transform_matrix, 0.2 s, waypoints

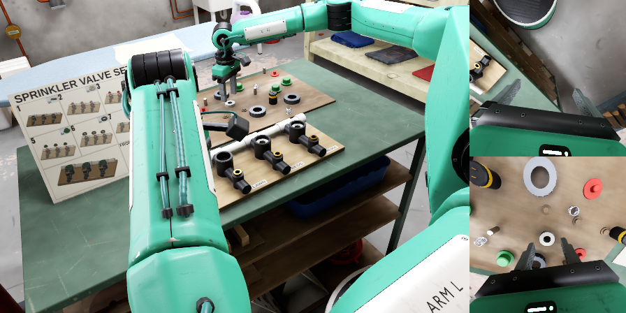R 734 -396 54, 1 0 -100, 17 98 1, 54. L 500 286 240, 0 0 -100, 0 100 0, 110. Base. Camera 255 620 629, 34 -72 -61, -93 -37 -8
right matrix: -0.985 0.174 0.012 0.734 0.174 0.985 0.004 -0.396 -0.011 0.006 -1.000 0.054; gripper: 0.054
left matrix: -1.000 -0.001 -0.002 0.500 -0.001 1.000 0.000 0.286 0.002 0.000 -1.000 0.240; gripper: 0.110
base: 0.000 0.000 0.000

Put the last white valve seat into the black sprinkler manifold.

right matrix: -0.985 0.173 0.012 0.732 0.173 0.985 0.006 -0.396 -0.011 0.008 -1.000 0.033
